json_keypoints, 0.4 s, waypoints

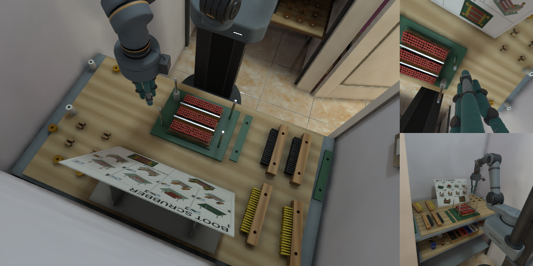R 558 -49 204, -1 -1 -100, 94 -35 0, 19. Base. Camera 887 205 838, -40 -11 -91, -37 93 5
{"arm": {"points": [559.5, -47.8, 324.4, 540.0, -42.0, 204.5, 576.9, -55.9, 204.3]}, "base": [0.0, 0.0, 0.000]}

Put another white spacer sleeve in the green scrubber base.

{"arm": {"points": [559.8, -27.5, 314.4, 549.0, -24.4, 194.5, 568.1, -31.6, 194.3]}, "base": [0.0, -0.1, 0.000]}
